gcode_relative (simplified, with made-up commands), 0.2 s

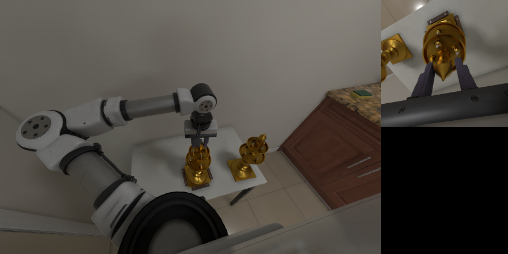R 523 -127 316, 0 -1 -100, 21 98 -1, 37. Base. Head -14 48. Camera 246 -19 748, 65 -16 -74, -25 -97 0

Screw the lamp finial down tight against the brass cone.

G91 G1 X0.1 Y0.2 Z0.5 A0.4 B0.3 C22.3 S36.8
